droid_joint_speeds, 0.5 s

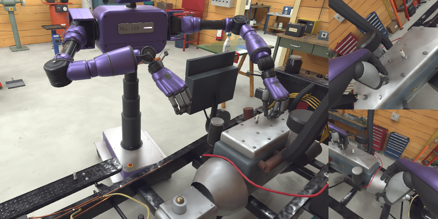R joints 77 29 -76 113 50 -70 74, 713 34 1019, -6 31 -95, 96 28 3, 66, tips 26 36 218, 37 128 220, 7 128 219, -22 129 212, -48 132 191. L joints 105 64 -123 87 78 -34 32, 859 642 894, 0 -1 -100, -100 3 0, 9, tips 27 -64 218, 36 -98 219, 7 -101 220, -22 -94 212, -48 -98 191. Torso joints 491. Camera 1799 -674 1677, -77 43 -47, 46 88 5

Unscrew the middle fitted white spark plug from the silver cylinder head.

[-0.01, 0.00, 0.00, 0.00, 0.00, 0.01, 0.00, 0.61, 0.000, 0.000, 0.000, 0.000, 0.000, 0.000, 0.000, 0.000, 0.000, 0.000, 0.000, 0.000, 0.000, 0.000, 0.000, -0.12, -0.11, 0.17, 0.14, -0.71, -0.66, 1.47, 1.00, 0.000, 0.000, 0.000, 0.000, 0.000, 0.000, 0.000, 0.000, 0.000, 0.000, 0.000, 0.000, 0.000, 0.000, 0.000, 0.004]
